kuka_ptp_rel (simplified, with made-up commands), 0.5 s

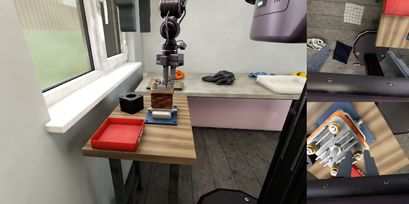R joints 111 38 -129 119 -61 2 109, 398 -166 189, 0 -1 -100, -84 54 -1, 22. L joints 143 45 -129 115 -78 33 151, 434 227 399, 0 0 -100, 0 -100 0, 110. Torso joints 838. Base. Camera 369 512 383, 14 -91 -40, -99 -14 -2

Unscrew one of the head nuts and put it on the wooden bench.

R: PTP_REL {A1 0.01, A2 0.04, A3 -0.01, A4 -0.16, A5 -0.01, A6 0.10, A7 -0.18}
R: GRIP(0.0)
L: PTP_REL {A1 -0.04, A2 -0.05, A3 0.00, A4 -0.06, A5 0.02, A6 0.01, A7 -0.01}
